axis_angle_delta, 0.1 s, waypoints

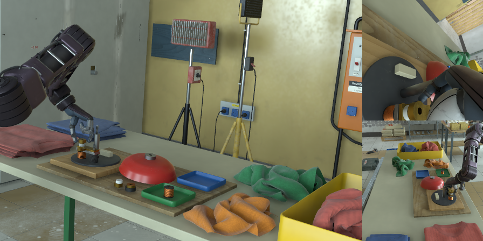R 503 4 102, -16 -20 -97, 76 -65 1, 19, tips 13 17 105, 13 61 106, 6 37 62, -9 34 55, -18 33 50. Base. Camera -644 -1062 505, 84 51 -20, 53 -84 7

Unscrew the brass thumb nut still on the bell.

position: 0.0 0.1 0.1; rotation: 0.00 0.02 -1.00 4.9; gripper: 1.9; thumb: 0.0 0.0 0.0; index: 0.0 0.0 0.0; middle: 0.0 0.0 0.0; ring: 0.0 0.0 0.0; little: 0.0 0.0 0.0
base: 0.0 0.0 0.0
